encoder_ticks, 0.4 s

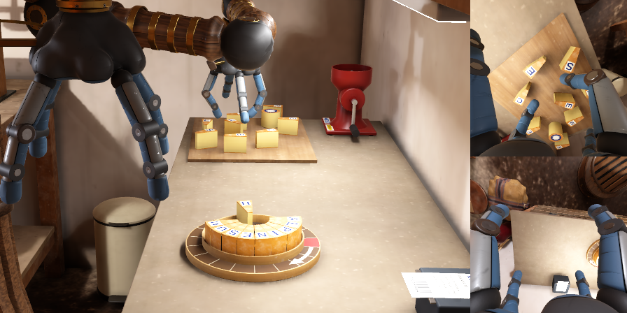R joints 38 107 -84 83 106 -98 -43, 757 -199 311, 0 0 -100, 0 100 0, 195, tips 0 -110 179, 109 0 179, 0 109 179, -109 0 179. L joints 17 85 87 122 -88 -95 -88, 222 710 108, 0 -2 -100, -64 -77 1, 69, tips 0 44 179, 146 0 158, 0 -44 179, -146 0 158. Torso joints 269. Base. Camera 1370 -680 573, -60 73 -31, 77 64 1
2478,3261,1095,2989,3251,935,1558,195,0,-110,179,109,0,179,0,109,179,-109,0,179,2237,3018,3043,3434,1049,963,1044,69,0,44,179,146,0,158,0,-44,179,-146,0,158,269,0,0,2048

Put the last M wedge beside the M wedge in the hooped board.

2478,3260,1094,2988,3250,935,1557,195,0,-110,179,109,0,179,0,109,179,-109,0,179,2408,3022,3043,3293,1063,978,980,69,0,43,179,145,0,158,0,-44,179,-145,0,158,270,0,0,2048
